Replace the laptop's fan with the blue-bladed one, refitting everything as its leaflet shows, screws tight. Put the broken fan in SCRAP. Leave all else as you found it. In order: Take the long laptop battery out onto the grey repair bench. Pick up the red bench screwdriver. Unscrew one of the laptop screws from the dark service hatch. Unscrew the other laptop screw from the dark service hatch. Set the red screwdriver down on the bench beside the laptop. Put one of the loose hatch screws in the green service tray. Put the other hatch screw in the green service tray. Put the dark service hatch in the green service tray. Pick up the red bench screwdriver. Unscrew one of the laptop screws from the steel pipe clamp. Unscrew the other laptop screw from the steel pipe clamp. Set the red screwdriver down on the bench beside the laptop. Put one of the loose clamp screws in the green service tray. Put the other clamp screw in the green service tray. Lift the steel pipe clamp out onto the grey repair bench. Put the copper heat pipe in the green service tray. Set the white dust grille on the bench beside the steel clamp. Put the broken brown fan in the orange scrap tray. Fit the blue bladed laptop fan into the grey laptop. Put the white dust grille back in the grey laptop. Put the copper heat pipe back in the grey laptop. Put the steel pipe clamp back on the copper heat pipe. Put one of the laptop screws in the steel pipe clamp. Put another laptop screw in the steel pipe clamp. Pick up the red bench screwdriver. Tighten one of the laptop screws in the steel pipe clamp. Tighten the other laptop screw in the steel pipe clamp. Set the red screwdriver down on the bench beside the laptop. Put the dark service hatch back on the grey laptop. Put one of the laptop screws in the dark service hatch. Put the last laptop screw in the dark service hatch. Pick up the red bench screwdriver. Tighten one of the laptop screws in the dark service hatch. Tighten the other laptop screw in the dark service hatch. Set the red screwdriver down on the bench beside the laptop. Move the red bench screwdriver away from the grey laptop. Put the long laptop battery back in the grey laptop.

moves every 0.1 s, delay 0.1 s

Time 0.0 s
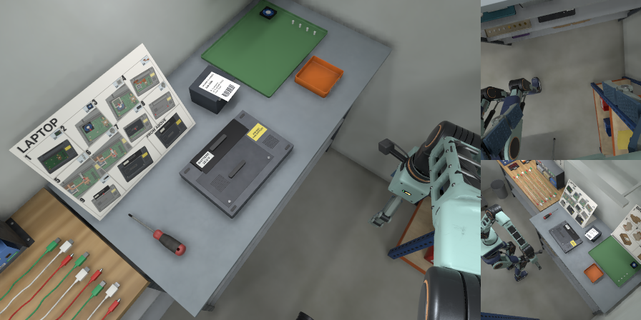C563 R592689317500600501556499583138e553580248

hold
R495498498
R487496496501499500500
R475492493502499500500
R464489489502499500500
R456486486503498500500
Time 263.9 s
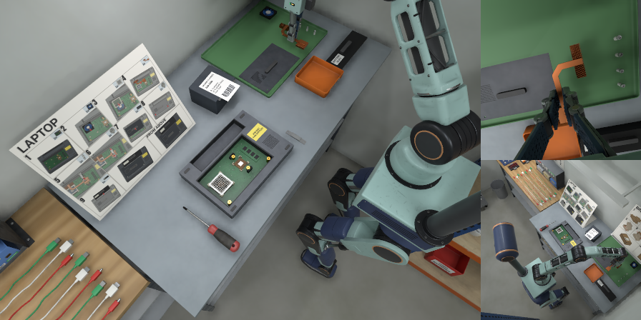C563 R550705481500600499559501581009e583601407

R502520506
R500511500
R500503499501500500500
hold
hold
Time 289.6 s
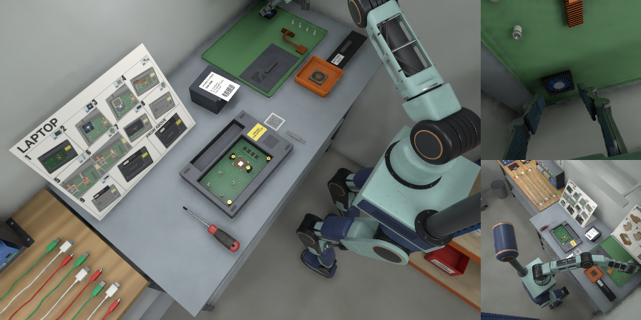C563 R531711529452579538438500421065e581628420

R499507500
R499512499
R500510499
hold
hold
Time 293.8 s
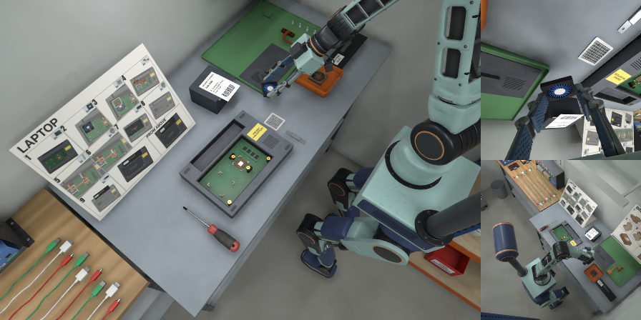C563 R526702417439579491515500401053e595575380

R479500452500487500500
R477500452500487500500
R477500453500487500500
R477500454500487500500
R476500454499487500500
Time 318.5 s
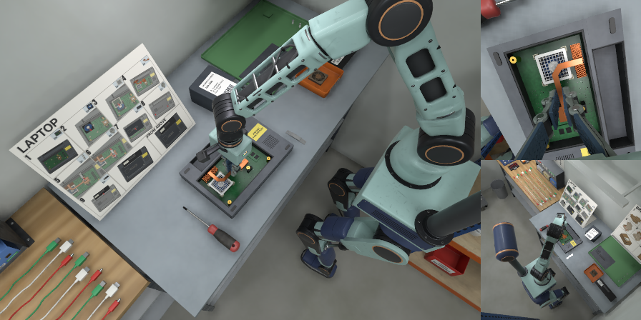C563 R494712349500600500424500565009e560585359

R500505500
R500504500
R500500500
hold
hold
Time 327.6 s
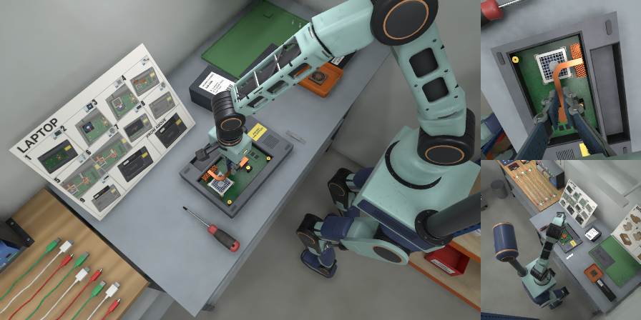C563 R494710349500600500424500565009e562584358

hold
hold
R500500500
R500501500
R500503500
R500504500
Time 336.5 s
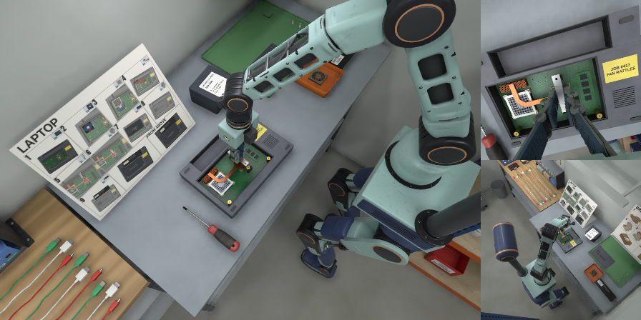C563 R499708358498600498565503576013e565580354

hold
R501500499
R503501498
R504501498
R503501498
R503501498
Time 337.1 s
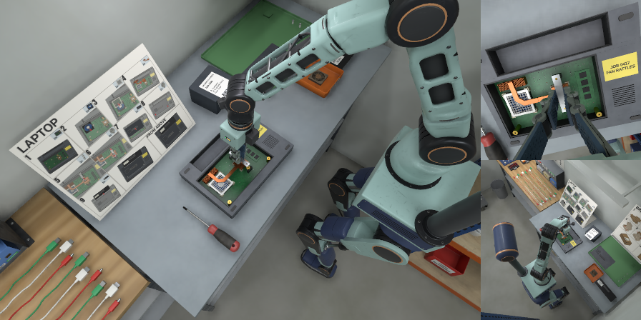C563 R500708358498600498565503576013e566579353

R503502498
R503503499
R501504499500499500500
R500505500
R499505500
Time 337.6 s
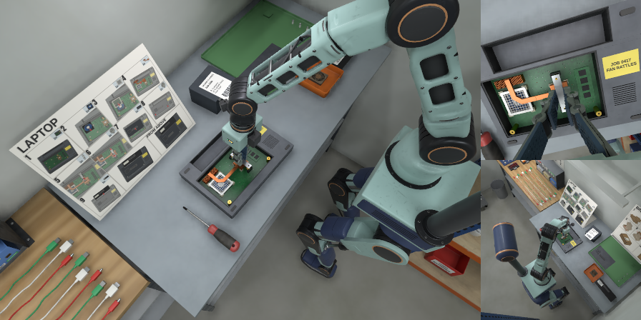C563 R501710357498600498564503576013e566579353

R500504500
R500504500
hold
hold
hold
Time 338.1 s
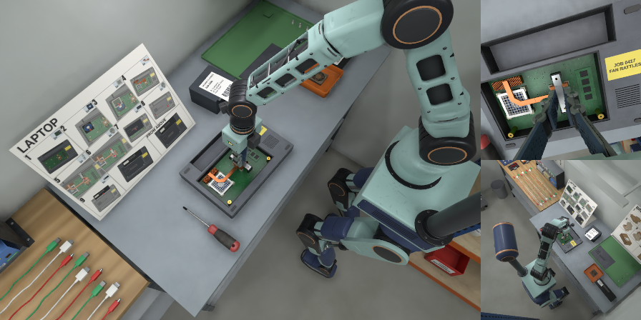C563 R501712357498600498564503576013e565580353

R500500500500500500515
hold
hold
hold
R500499500
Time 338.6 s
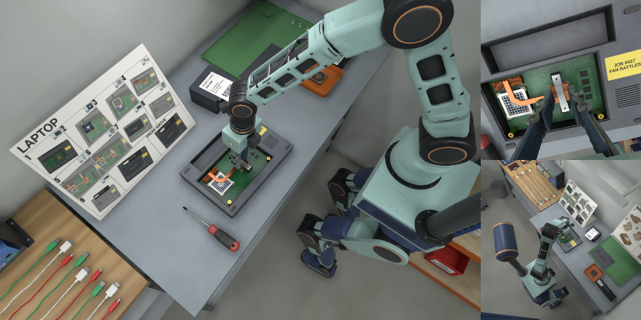C563 R501712357498600498564503576028e565580353

R501490501
R502480504500500500490
R508476517
R516480532
R522489543
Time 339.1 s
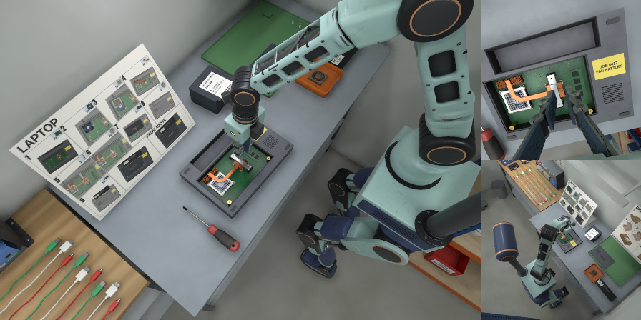C563 R503704362498600498564503576018e570577354

R525497548
R524500548
R525501549
R524502549
R524502549
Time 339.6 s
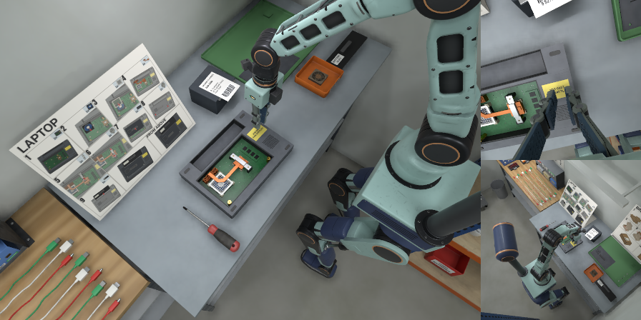C563 R517702388498600497564504576018e578574362

R524502548
R525501549
R525501550
R524502548
R524502549
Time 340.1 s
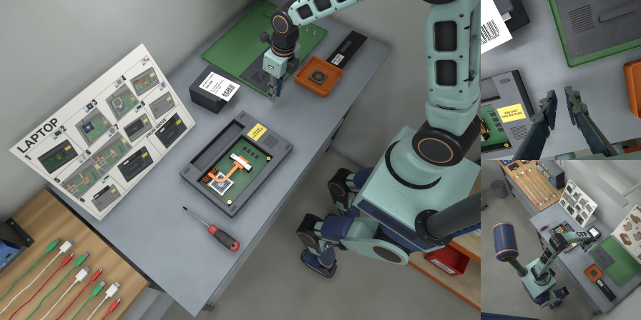C563 R530703415498600497564503576018e582576372

R524502548
R524501549
R525502550501501500500
R525502549
R525501549
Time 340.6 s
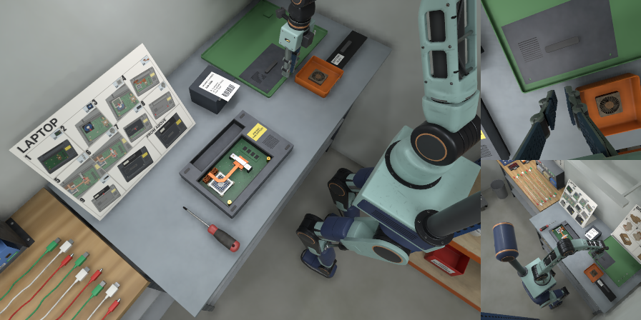C563 R544704441498600498565503576018e586580385

R524501549
R524502548500500500500
R524502548
R525502550
R524502549
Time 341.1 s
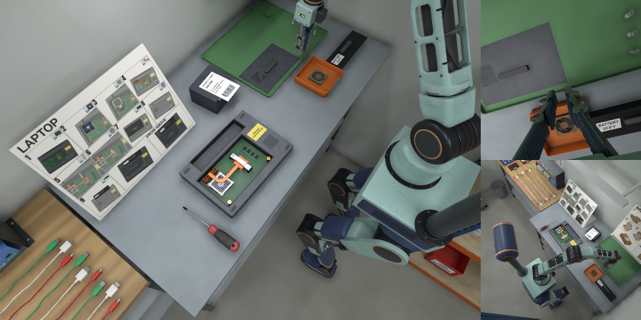C563 R557705468498600497565504576018e590589399

R524502548
R524502549
R524504549501501500500
R521511544
R518517537
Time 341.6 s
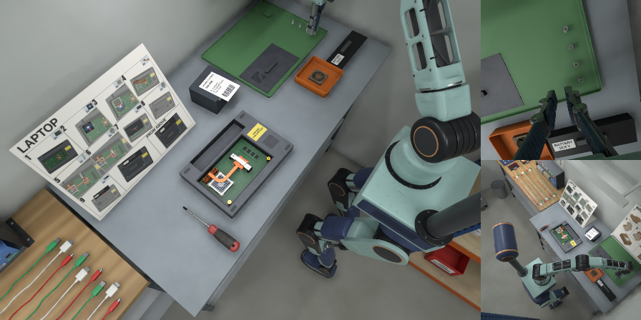C563 R570706494498600497565504576018e594606415

R511520521
R503519507
R499511500
hold
hold
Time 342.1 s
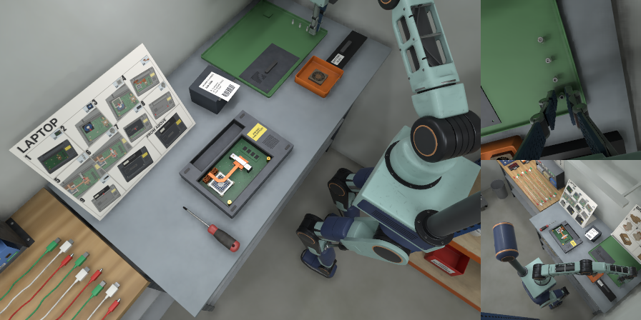C563 R574715502498600497565503576018e596619422

hold
R499501500
R499502501501500499500
R499502501501500499482
hold
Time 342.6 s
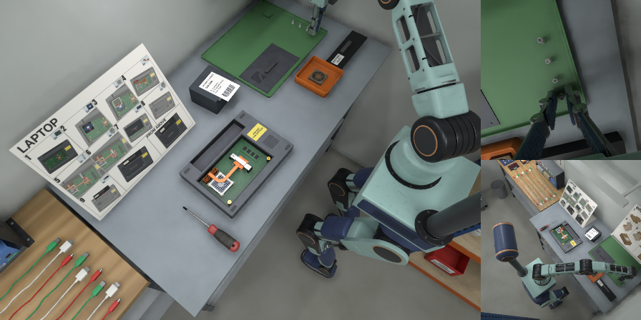C563 R574715502499600498565502576018e595618422

hold
hold
hold
hold
hold
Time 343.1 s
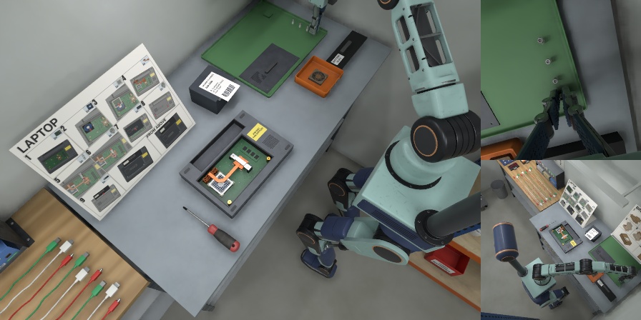C563 R574715502499600499565502576008e595618422

hold
R500489500
R499478498
R493470487
R486470473
R477478461
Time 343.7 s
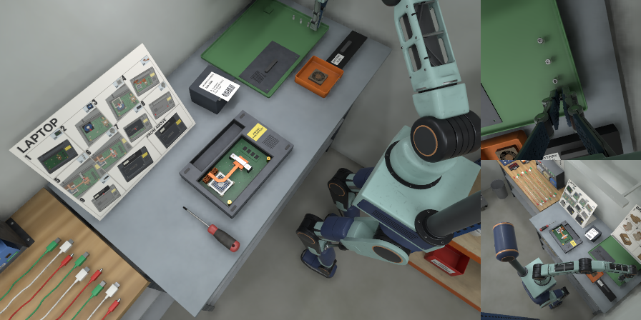C563 R573708500499600499566501575008e595613419

R472489454
R470496452
R464498445
R455500441
R455501441
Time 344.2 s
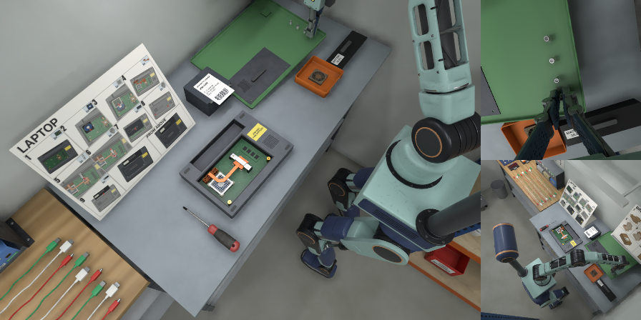C563 R564701479501600501566499575008e591594404

R457500441
R459500443
R455501442
R455500445498499504500
R456499446
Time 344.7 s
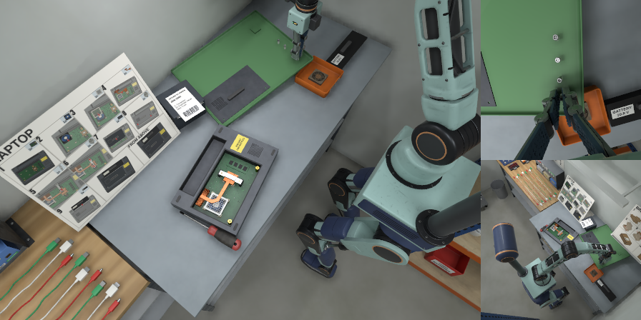C563 R549701452502600500566498575008e585584390

R457499446
R457498447
R456499447
R452499443
R496500498500500499500 B500500500
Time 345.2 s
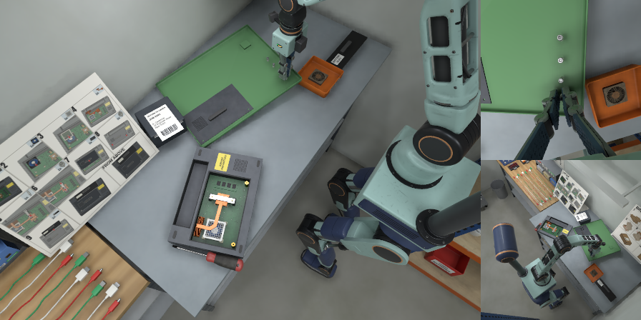C563 R538700430505600502566495575008e581578377

R527502526
hold
hold
hold
R501502501
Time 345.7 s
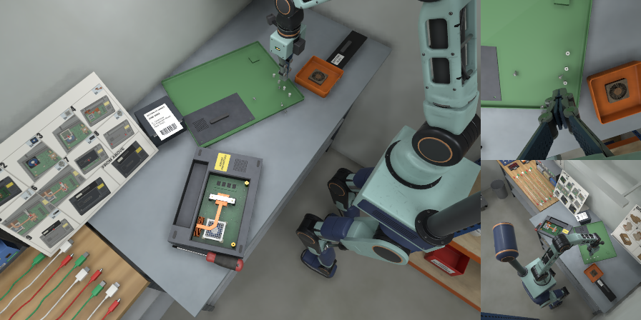C563 R537700429506600502566495575000e581578377

hold
hold
hold
hold
hold
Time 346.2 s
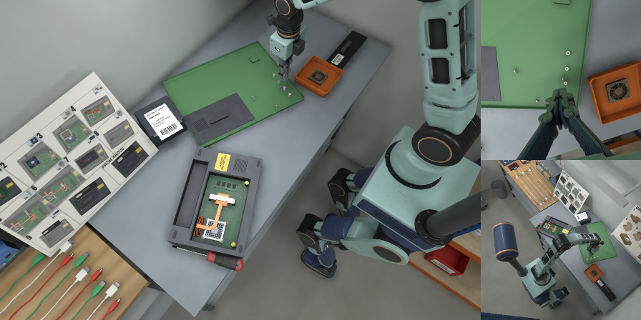C563 R537701429506600502566495575000e581578377

R492500498506503505520
R484501495512506510500
R477501492517508514500
R473502492521510517500
R475502492519510517500
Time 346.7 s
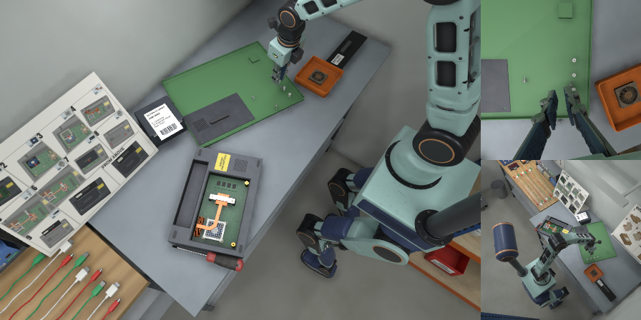C563 R531701427494598517573492568020e583574369

R481502492514507514500
R487503495511505510500
R489503496510505508500
R489503496510505508500
R489503496510505509500
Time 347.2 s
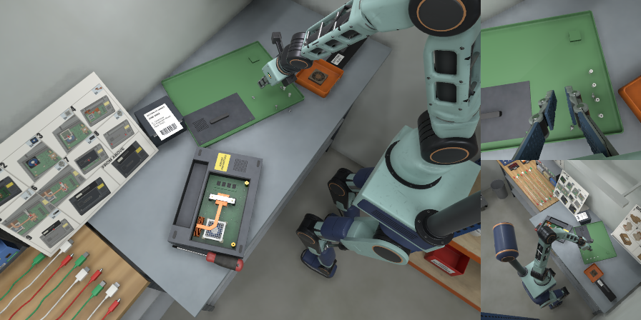C563 R521703424476586544583495556020e574574350

R487507496510505509500
R482516495511505509500
R483523495510505508500
R490522497506503505500
R498516499
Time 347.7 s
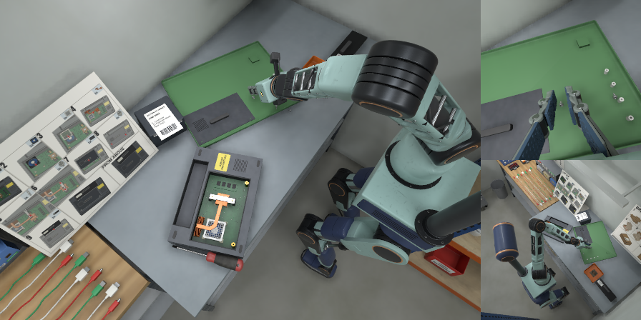C563 R513709421468572561588499548020e553592324

R501509500
hold
hold
R500500500
R500501500
R500503499500499500500
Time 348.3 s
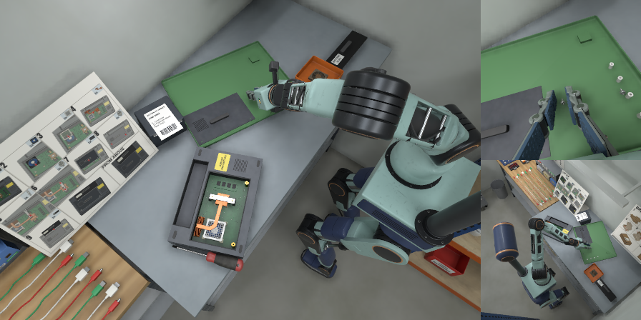C563 R513713421467571563588500547020e549598321

R501504499
R501504499
R500505499
R500505500
R500505500
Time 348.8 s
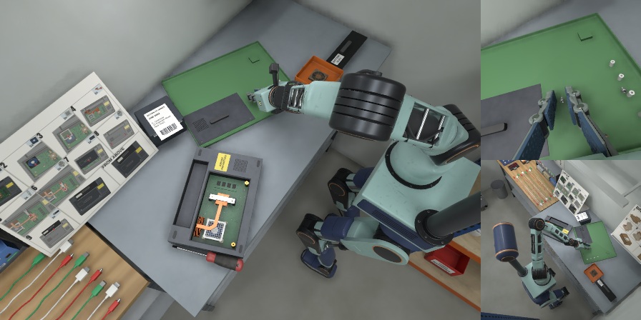C563 R513715421466571562588500547020e548599321

R500505500
R500500500
hold
hold
hold
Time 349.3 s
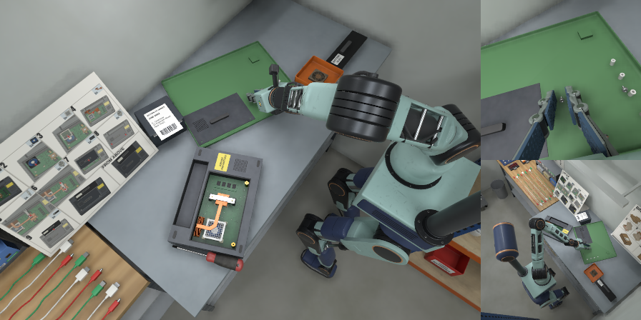C563 R513716421466571562588500548020e547600321

hold
hold
R500500500500500500480
hold
hold
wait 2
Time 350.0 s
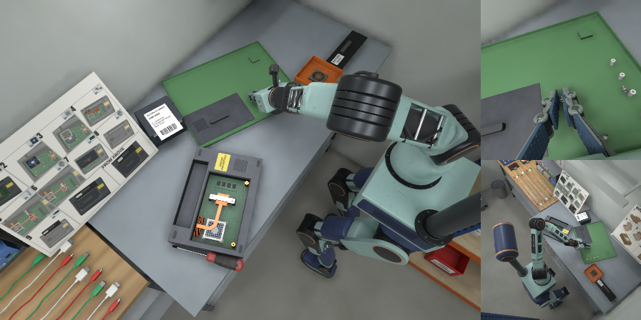C563 R513716421466571562588500547008e547600321

hold
hold
hold
R500490500
R501481501500499499500
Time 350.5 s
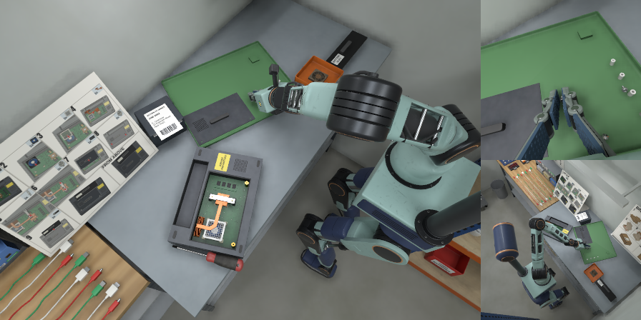C563 R513716421466571562588500547008e547600321

R503480505498495495500
R505485511497490490500
R505491511496484486500
R505496508495481484500
R504498507495482485500
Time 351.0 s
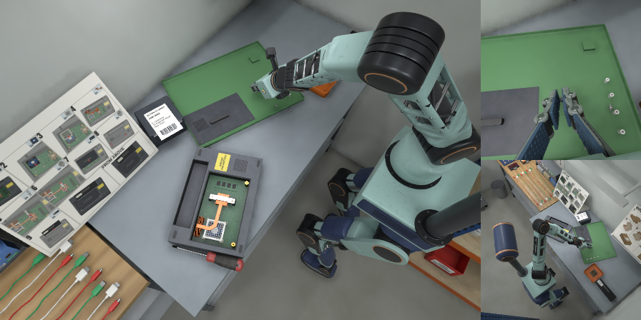C563 R515708424468579553577489563008e557586334

R503498508495484486500
R503498508496485487500
R504498508496484487500e530493549
R504499508495484486500e524499544
R504500509494483486500
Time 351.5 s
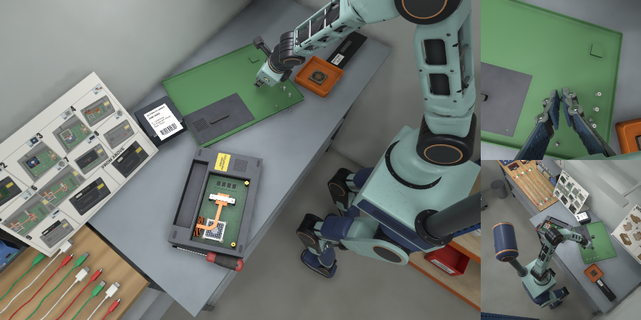C563 R517707429477589539550477584008e574577363

R506501511494480484500
R507501511494479482500
R507501512494478481500
R506501512494478481500
R506501512495478480500
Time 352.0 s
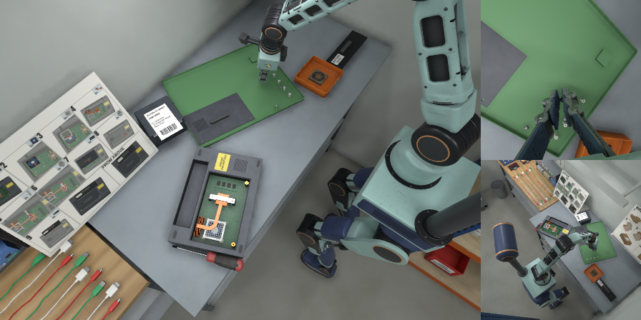C563 R520707435497597523507477597008e580581382

R506501511495478480500
R506501509495478481500
R506501509495478481500
R505502509496481483500
R504504510496484486500
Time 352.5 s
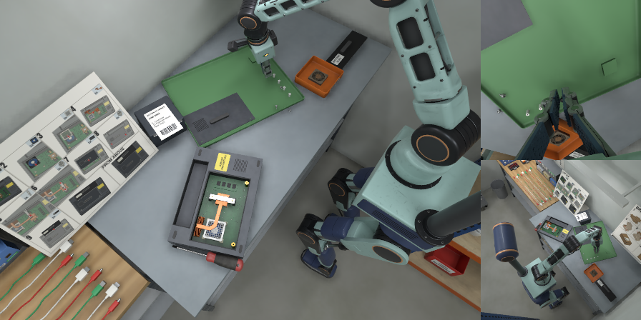C563 R524707440524596517461493592008e572592391

R504509509498491492500
R503511506
R502507503
hold
hold
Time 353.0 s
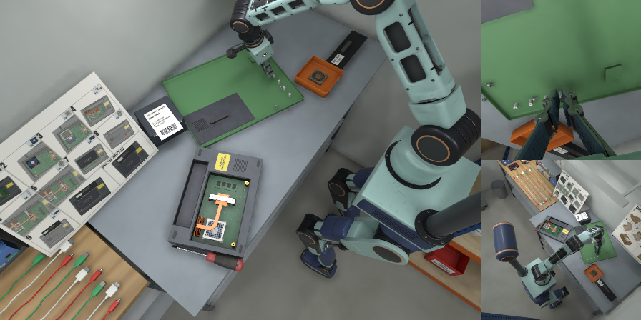C563 R525711443532593518451500587008e568599394

R502501501
R505502502
R507502503
R507502502
R504501501
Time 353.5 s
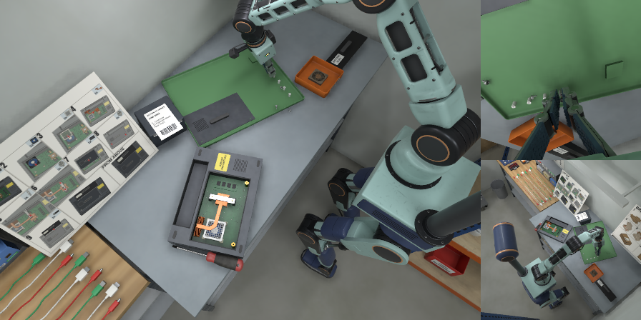C563 R527712444531593518451500587008e569598395

hold
R500500500
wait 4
R500502500
R500504500
R500505500
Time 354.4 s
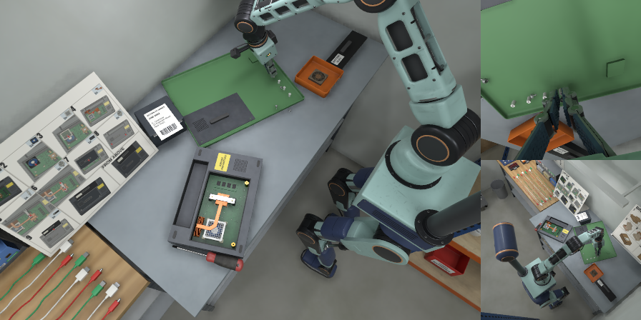C563 R528712444531593518451500587008e569598395

R500505500
R500506500
R500506500
R500505500
R500504500
